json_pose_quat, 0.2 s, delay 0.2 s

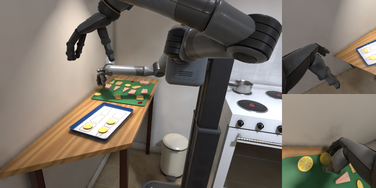R 605 -384 65, -1 1 -100, 72 -69 -1, 42, tips 17 17 124, 26 76 125, 6 74 124, -13 41 59. L 360 365 465, -1 0 -100, -100 0 1, 96, tips 17 13 122, 29 -106 123, 6 -107 125, -18 -107 121. Base. Camera 127 940 603, 12 -91 -40, -99 -15 5
{"right": {"position": [0.605, -0.384, 0.065], "rotation": [0.005, -0.919, -0.394, 0.005], "gripper": 0.042, "thumb": [0.017, 0.017, 0.124], "index": [0.026, 0.076, 0.125], "middle": [0.006, 0.074, 0.124], "ring": [-0.013, 0.041, 0.059]}, "left": {"position": [0.360, 0.365, 0.465], "rotation": [0.001, 0.707, -0.707, -0.003], "gripper": 0.096, "thumb": [0.017, 0.013, 0.122], "index": [0.029, -0.106, 0.123], "middle": [0.006, -0.107, 0.125], "ring": [-0.018, -0.107, 0.121]}, "base": [0.000, 0.000, 0.000]}

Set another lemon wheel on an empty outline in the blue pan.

{"right": {"position": [0.603, -0.374, 0.068], "rotation": [0.005, -0.916, -0.402, 0.005], "gripper": 0.027, "thumb": [0.018, 0.023, 0.123], "index": [0.026, 0.071, 0.124], "middle": [0.006, 0.072, 0.124]}, "left": {"rotation": [0.001, 0.707, -0.707, -0.004]}}
